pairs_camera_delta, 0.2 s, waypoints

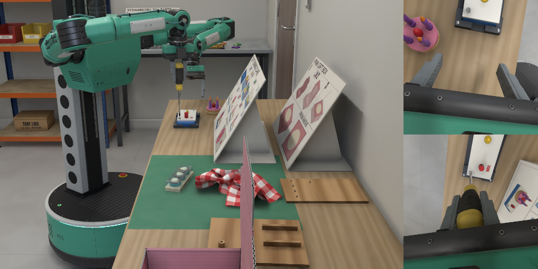R -84 -210 1764, 0 94 33, 94 -12 33, 29. L -45 -168 2006, -1 98 -18, -100 0 3, 86. Base. Camera 582, -1 -94 -34

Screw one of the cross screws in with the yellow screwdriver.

R: position x=-1 y=+0 z=+1 rotation rx=-0.2 ry=-46.1 rz=-16.1 grip=-28 | L: position x=+0 y=+0 z=+0 rotation rx=+0.9 ry=+0.0 rz=-0.1 | base forward=+0 left=+0 turn_left=+0.0
